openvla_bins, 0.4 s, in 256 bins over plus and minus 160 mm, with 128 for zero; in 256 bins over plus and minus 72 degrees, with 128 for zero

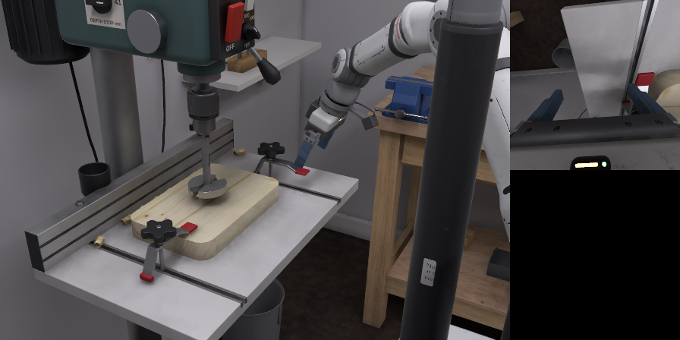R 127 -40 1312, -31 74 59, -51 39 -76, 109. Camera 603, -1 -90 -44

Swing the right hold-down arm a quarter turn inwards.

105 136 110 129 127 129 255
